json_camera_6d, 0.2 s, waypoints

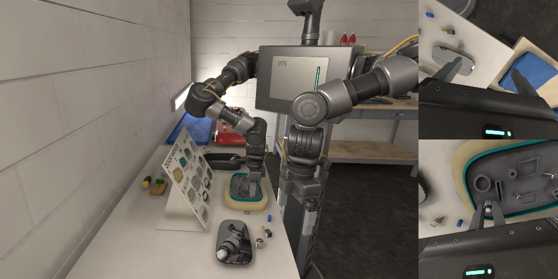R 180 218 1027, 0 93 36, 7 -35 93, 19. L 223 198 646, 0 94 35, 22 34 -92, 110. Base. Camera 625, 0 -94 -35
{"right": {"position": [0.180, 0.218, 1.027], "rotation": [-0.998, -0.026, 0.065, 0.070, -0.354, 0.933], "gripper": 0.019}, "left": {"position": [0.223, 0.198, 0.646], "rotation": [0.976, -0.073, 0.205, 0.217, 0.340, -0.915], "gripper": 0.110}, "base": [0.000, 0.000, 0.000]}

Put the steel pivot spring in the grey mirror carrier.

{"right": {"position": [0.180, 0.218, 1.027], "rotation": [-0.998, -0.026, 0.066, 0.071, -0.354, 0.933], "gripper": 0.034}, "left": {"position": [0.223, 0.198, 0.646], "rotation": [0.976, -0.073, 0.205, 0.217, 0.340, -0.915], "gripper": 0.110}, "base": [0.000, 0.000, 0.000]}
